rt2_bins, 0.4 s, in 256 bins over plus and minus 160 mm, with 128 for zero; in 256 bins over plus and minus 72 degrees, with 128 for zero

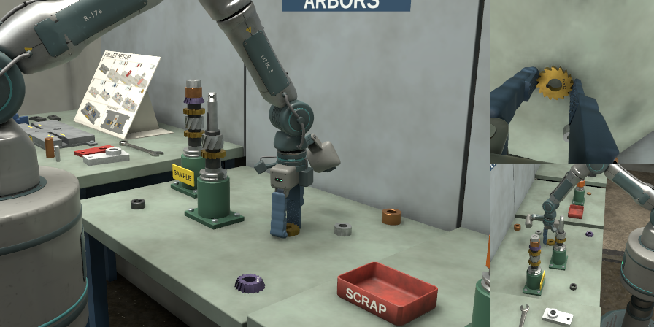R 638 0 12, 7 4 -100, 86 50 8, 56. Base. Camera -21 -1020 473, 45 85 -26, 88 -47 0

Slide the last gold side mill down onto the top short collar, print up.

0 124 133 171 128 128 125 124 128 128 128
